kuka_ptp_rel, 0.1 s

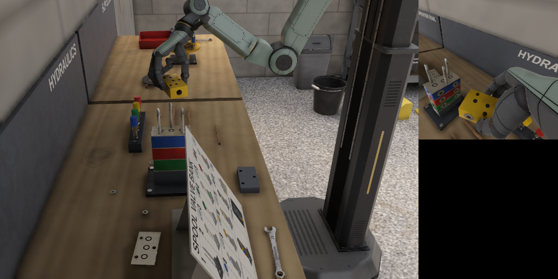R joints 2 17 110 31 -94 0, 618 125 242, -12 38 -92, 95 30 0, 49, tips 19 21 149, 30 90 150, 8 90 150, -14 52 68. Torso joints 731. Base. Camera 611 1335 733, -8 -86 -50, -100 9 1

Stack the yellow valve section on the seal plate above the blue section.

PTP_REL {A1 -2.08, A2 3.25, A3 -3.34, A4 2.44, A5 -2.14, A6 -3.16}
GRIP(34.9)
